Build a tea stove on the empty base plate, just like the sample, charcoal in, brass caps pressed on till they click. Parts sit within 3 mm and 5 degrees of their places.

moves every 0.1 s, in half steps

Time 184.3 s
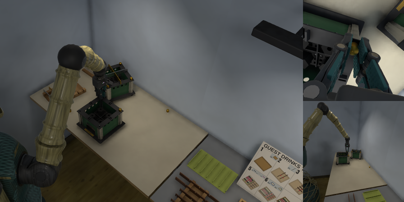C546 R450848590501600500565500576014e436708503

hold
hold
R499498499
R499502499500500500518
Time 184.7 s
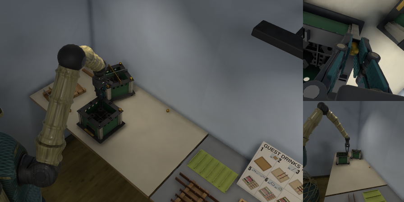C546 R449848590501600500565500576014e436708503

hold
hold
hold
R500498500
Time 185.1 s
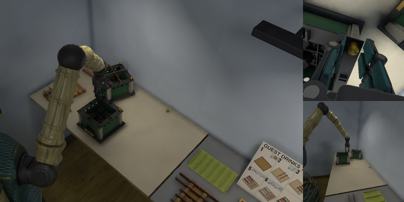C546 R449848590501600500565500576032e436708503

R500476500
R494456500500502500513
R469452498500512500500
R445464497500522500500
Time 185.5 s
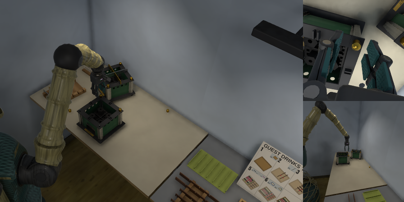C546 R445839590501600500569500572045e433705499

R426492498500530500500
R419518497500534500500
R421534496500536500500
R421540493499536501500e417510525
